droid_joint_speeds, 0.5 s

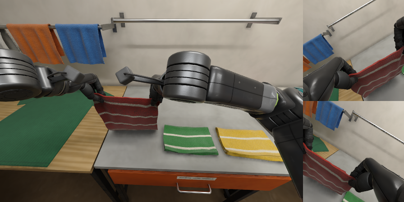R joints 103 23 -66 121 53 -102 87, 465 -4 445, 27 18 -95, 96 1 27, 0, tips 15 35 125, 21 48 125, 4 48 125, -12 47 121, -28 85 110. L joints 135 64 -102 128 74 -63 69, 473 184 445, 25 -21 -94, -96 9 -27, 0, tips 16 -42 124, 22 -52 126, 5 -49 126, -12 -47 121, -27 -49 110. Torso joints 212. Base. Head 0 30. Camera 146 1 681, 80 0 -60, 0 -100 0

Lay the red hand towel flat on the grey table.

[-0.16, 0.03, -0.09, 0.13, 0.08, 0.02, 0.18, 1.00, 0.000, 0.000, 0.000, 0.000, 0.000, 0.000, 0.000, 0.000, 0.000, 0.000, 0.000, 0.000, 0.000, 0.000, 0.000, -0.15, 0.06, -0.07, 0.13, 0.03, -0.03, 0.06, 1.00, 0.000, 0.000, 0.000, 0.000, 0.000, 0.000, 0.000, 0.000, 0.000, 0.000, 0.000, 0.000, 0.000, 0.000, 0.000, 0.000, 0.000, 0.000, 0.000, 0.00, 0.00]
